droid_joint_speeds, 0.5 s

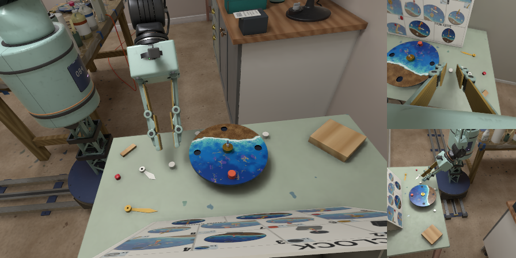R joints 24 50 135 -123 48 7, 531 -451 79, 6 -70 -71, -100 -7 -1, 34. Torso joints 231. Camera 631 -840 493, -5 71 -70, 99 -3 -11

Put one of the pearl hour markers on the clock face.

[0.05, 0.10, -0.06, -0.07, 0.02, 0.02, 0.81, 0.000]
